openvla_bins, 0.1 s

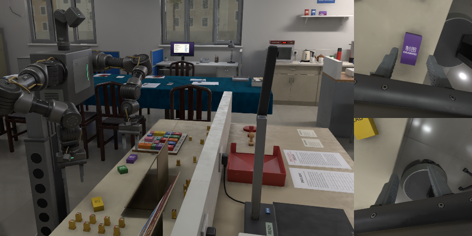R -421 252 1307, 0 96 28, -93 10 -36, 54. L -239 151 1657, -2 99 16, -98 -5 20, 54. Base. Camera 678, 0 -96 -28

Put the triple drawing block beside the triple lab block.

128 128 128 128 128 128 126 129 131 130 128 128 128 126 128 128 128
